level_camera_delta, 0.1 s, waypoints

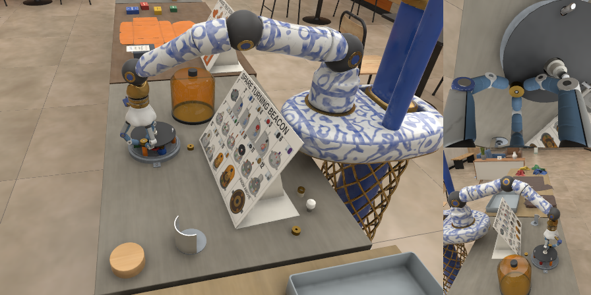R -227 661 884, 0 100 0, 98 0 18, 28, tips 0 -24 132, 17 11 131, -19 11 132. Base. Camera 722, 2 60 80, 100 -4 0

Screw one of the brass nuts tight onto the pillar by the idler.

R500500501500446500508t500499500i505502502m497502500 B500500500
